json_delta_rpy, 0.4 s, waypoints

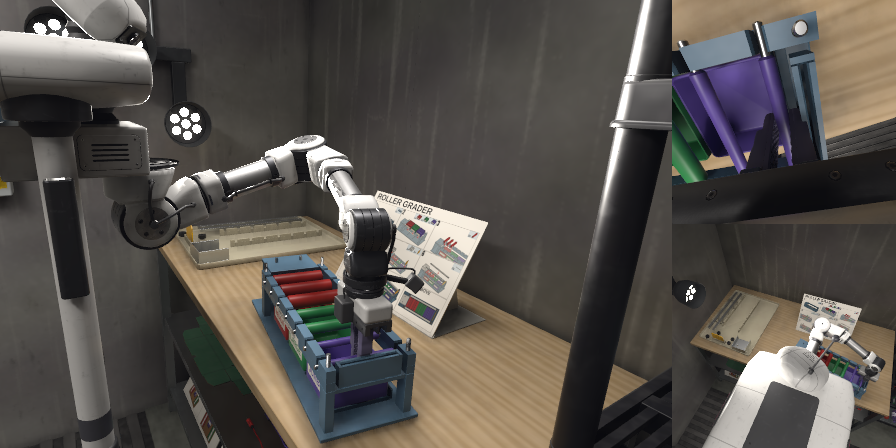R 506 -354 111, 1 0 -100, -16 -99 0, 13. Base. Camera 126 -865 516, 51 82 -27, 85 -52 4

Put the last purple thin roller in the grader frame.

{"arm": {"position": {"x": 0.1, "y": 0.1, "z": 9.9}, "rotation": {"roll": -0.1, "pitch": 0.0, "yaw": -0.3}, "grip": 0.26}, "base": {"forward": -0.1, "left": -0.3, "turn_left": 0.0}}
